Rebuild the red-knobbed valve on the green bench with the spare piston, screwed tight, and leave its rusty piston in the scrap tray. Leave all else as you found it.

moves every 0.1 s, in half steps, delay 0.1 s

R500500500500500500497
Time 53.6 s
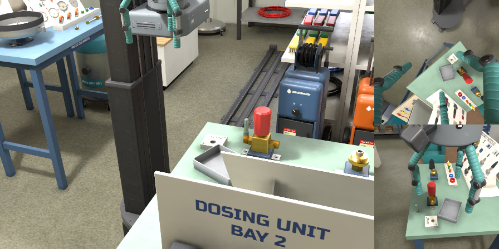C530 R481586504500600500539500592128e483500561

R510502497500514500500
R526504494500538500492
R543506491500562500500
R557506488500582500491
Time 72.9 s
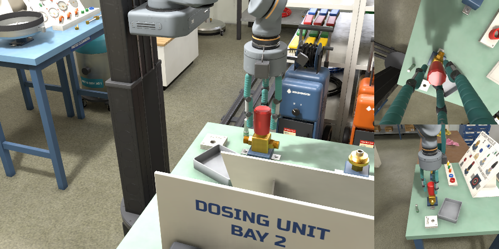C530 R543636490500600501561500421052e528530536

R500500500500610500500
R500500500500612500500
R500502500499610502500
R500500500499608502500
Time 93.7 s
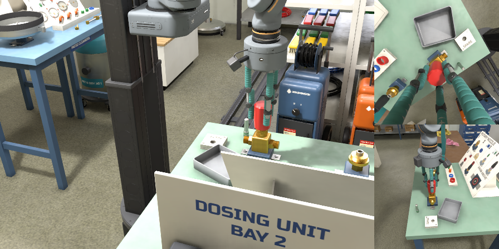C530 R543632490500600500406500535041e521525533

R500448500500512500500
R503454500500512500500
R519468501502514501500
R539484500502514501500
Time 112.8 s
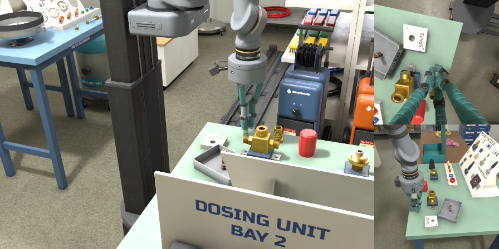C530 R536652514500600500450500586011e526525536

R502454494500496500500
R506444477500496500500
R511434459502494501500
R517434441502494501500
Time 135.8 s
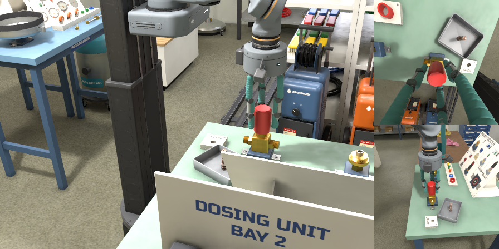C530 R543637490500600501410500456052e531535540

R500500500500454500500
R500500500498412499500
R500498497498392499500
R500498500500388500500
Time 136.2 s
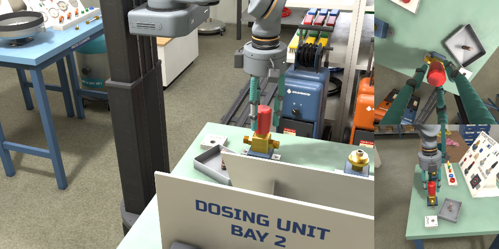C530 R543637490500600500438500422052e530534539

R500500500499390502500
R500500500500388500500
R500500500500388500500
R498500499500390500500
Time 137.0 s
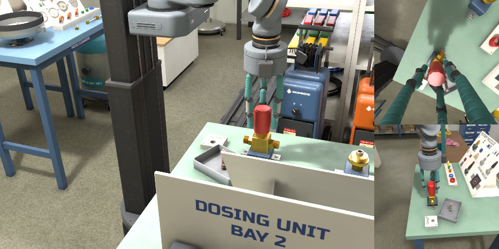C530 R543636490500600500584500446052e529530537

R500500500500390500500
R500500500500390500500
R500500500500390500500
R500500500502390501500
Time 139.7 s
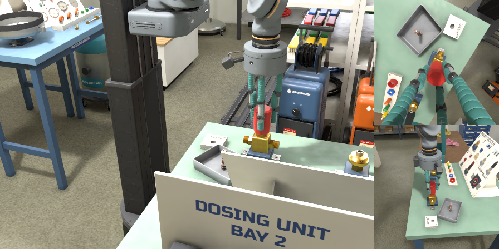C530 R543636490500600500433500574041e523527532

R500500500500592500500
R500500500500610500500
R500500500500612500500
R500500500500612500500
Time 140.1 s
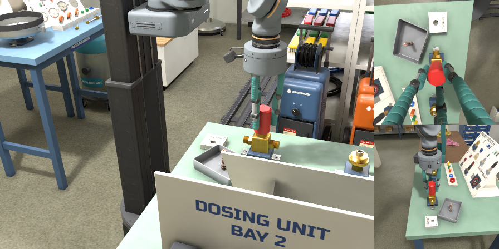C530 R543636490500600500491500600041e525527533

R500500500501610498500
R500500500501610498500
R500500500500612500500
R500500500500612500500
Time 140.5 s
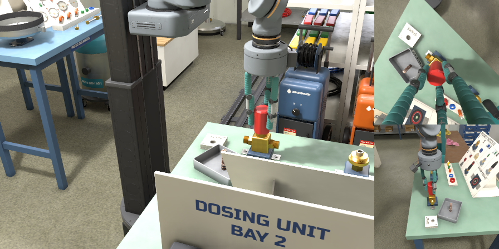C530 R543636490500600500559500581041e526528534

R500500500501612498500
R500500500498612499500
R500500500498612499500
R500500500500612497500
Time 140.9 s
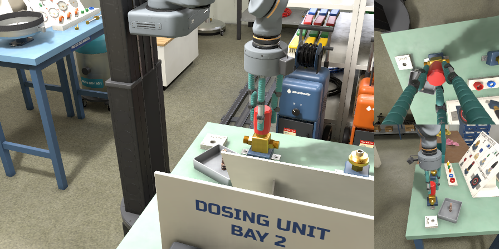C530 R543636490499600500599501511041e528529535

R500500500498610499500
R500500500500610500500
R500500500500612500500
R500500500498612499500
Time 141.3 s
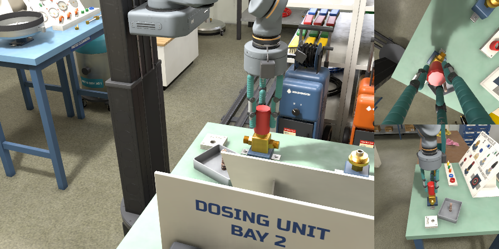C530 R543636490500600500575501434041e529530536

R500500500498612499500
R500500500500612500500
R500500500500610500500
R500500500498610499500
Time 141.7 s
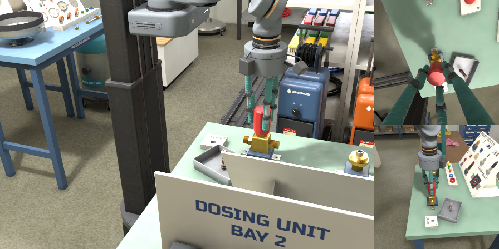C530 R543636490500600501501501400041e530532538

R500500500498612499500
R500500500500612500500
R500500500500604500500
R500500500498564499500
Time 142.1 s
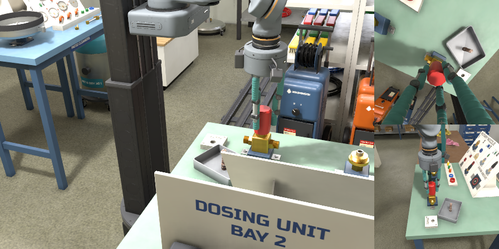C530 R543636490500600501427500432041e531534539

R500500500500522500500
R500500500500504500500
hold
hold
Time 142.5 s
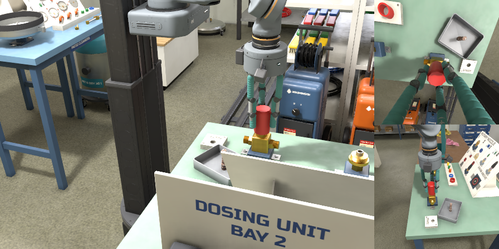C530 R543636490500600500410500455041e531535540

R500500500500500500511
hold
hold
hold
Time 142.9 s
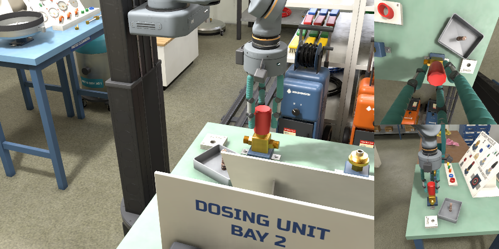C530 R543636490500600500410500456052e531535540

R500500500500492500500
R500500500500454500500
R500500500500412500500
R498500499500392500500
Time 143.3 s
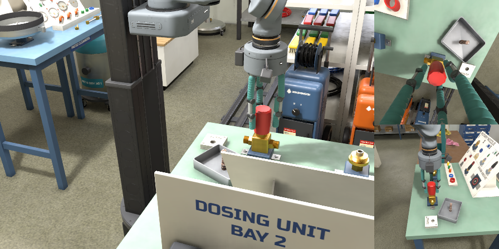C530 R543637490500600500423500436052e531535540

R500500500500390500500
R500500500498390499500
R500500500500388500500
R500500500500388500500
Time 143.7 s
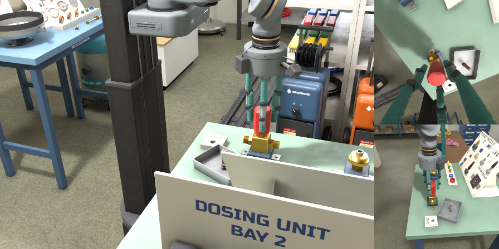C530 R543637490500600500495500400052e530532538

R501500498500388500500
R500500500500390500500
R500500500500390500500
R500500500500388500500
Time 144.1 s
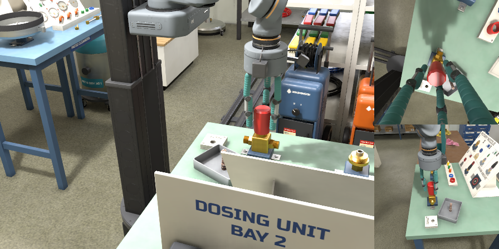C530 R543637490500600500570500429052e529531537

R500500500500388500500
R500500500500390500500
R500500500502390501500
R500500500502390501500
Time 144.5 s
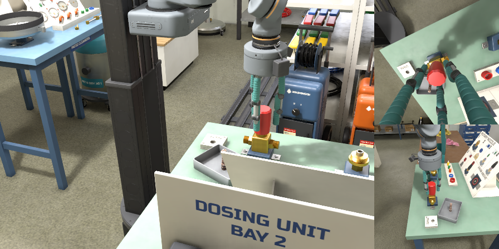C530 R543637490500600499600500504052e528529536

R500500500500390500500
R500500500500388500500
R500498500500388500500
R500500500502390501500
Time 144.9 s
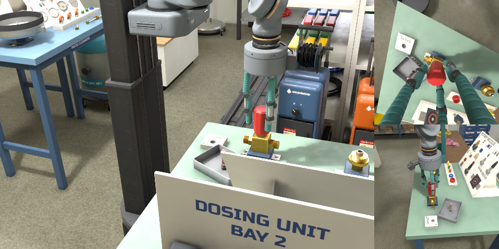C530 R543637490500600499564501577052e527528534

R500500500500390500500
R500500500500390500500
R500500500500388500500
R500500500502388501500
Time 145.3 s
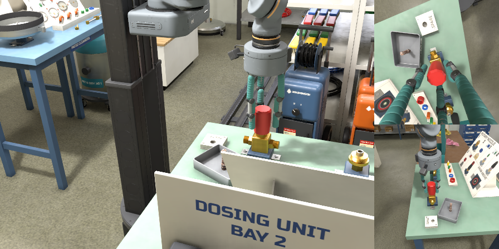C530 R543636490500600499487501599052e525527533

R498500499502396501500
R500500500500436500500
R500500500500478500500
hold
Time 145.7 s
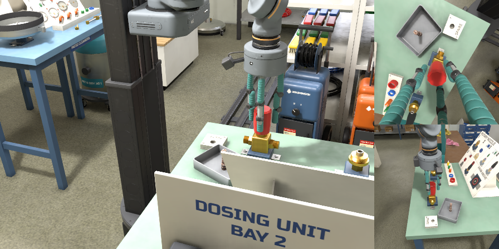C530 R543637490500600500433500574052e523528532

R500500500500500500460
R500500500500500500460
R500500500500500500460
R500500500500500500460
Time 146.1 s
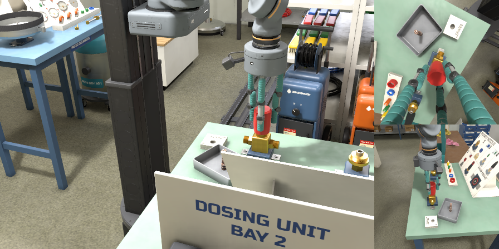C530 R543636490500600500433500574043e524528532

R500500500500500500490
R500500500500502500490
R500500500500500500490
hold
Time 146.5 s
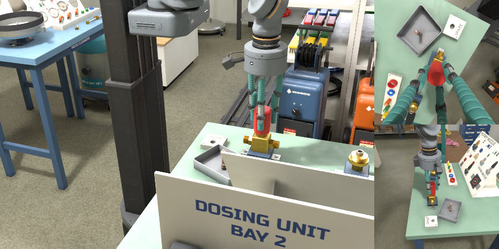C530 R543636490500600500433500574041e524528532

hold
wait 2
R500500500500546500500
R500500500501592498500
R500500500500610497500
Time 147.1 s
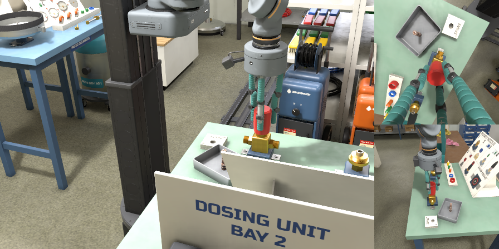C530 R543636490500600500443500582041e524528532

R500500500498612499500
R500500500500612500500
R500500500500610497500
R500500500498612499500
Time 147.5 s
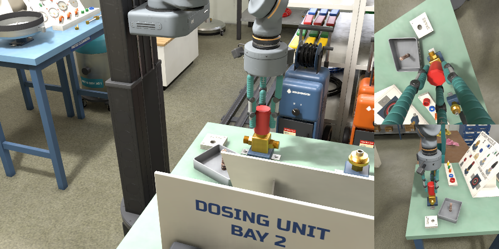C530 R543637490499600500522500598041e525528533

R500500500500612500500
R500500500498612499500
R500500500498610499500
R500500500500610500500
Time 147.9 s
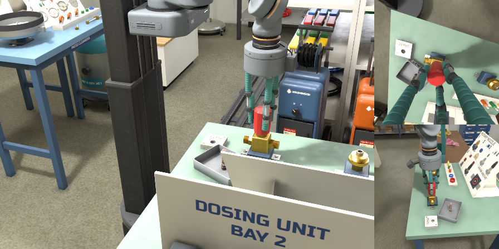C530 R543637490500600500592500540041e527529535

R500500500498612499500
R500500500498612499500
R500500500500612500500
R500500500500612500500
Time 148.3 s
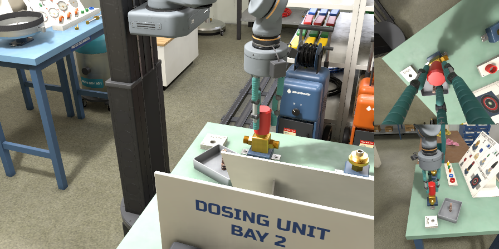C530 R543637490500600500595500469041e528530536

R500500500498610499500
R500500500498610499500
R500502500500612500500
R500502500500612500500
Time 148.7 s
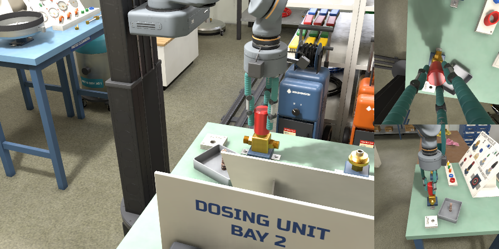C530 R543637490500600500532500405041e530532537

R500502500500612500500
R500502500500610500500
R500502500500610500500
R500502500500612500500
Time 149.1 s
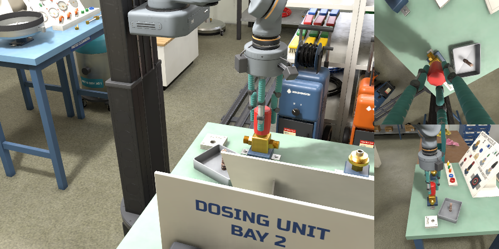C530 R543637490500600500461500408041e530533539

R500502500500604500500
R500502500500564500500
R500500500500524500500
hold
